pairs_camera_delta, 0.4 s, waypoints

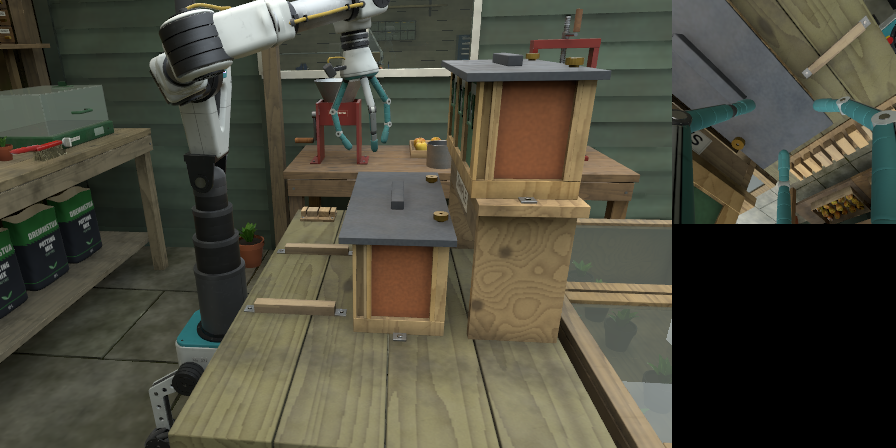R 74 -182 1081, 16 93 33, -18 -31 94, 80, tips 0 -46 199, 40 24 199, -40 23 199. Base. Camera 500, -2 -93 -36

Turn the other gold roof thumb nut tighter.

done
